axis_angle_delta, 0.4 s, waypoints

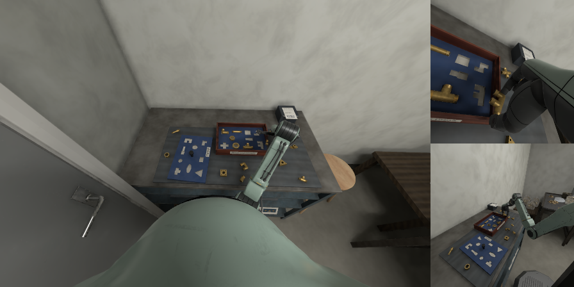R 587 -324 902, 0 0 -100, 90 -43 0, 34, tips 19 19 149, 19 90 150, 8 54 76, -13 52 67. Base. Camera 104 -2 1544, 60 -2 -80, -3 -100 0

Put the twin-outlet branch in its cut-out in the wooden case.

position: 3.2 1.6 -0.8; rotation: 0.01 -0.01 1.00 17.2; gripper: 1.8; thumb: 0.1 1.4 -0.2; index: 0.2 -1.3 -0.2; middle: 0.0 -0.1 0.1; ring: 0.0 0.0 0.0
base: 0.0 0.0 0.1
